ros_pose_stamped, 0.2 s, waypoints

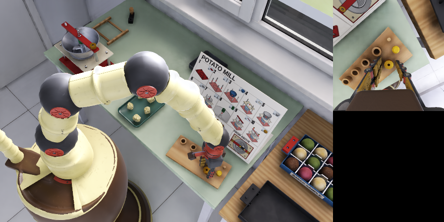R 226 -475 34, 0 1 -100, -84 -55 0, 44. Base. Camera -286 -475 1254, 50 18 -85, 33 -94 0
pose: {position: {x: 0.2264, y: -0.4748, z: 0.0343}, orientation: {x: -0.879, y: 0.476, z: 0.004, w: 0.004}}
gripper: {position: 0.0439}
base: {forward: 0.0000, left: 0.0000, turn_left: 0.000}

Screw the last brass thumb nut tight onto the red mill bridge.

pose: {position: {x: 0.2268, y: -0.4743, z: 0.0346}, orientation: {x: -0.879, y: 0.478, z: 0.003, w: 0.003}}
gripper: {position: 0.0200}
base: {forward: -0.0003, left: -0.0005, turn_left: 0.000}
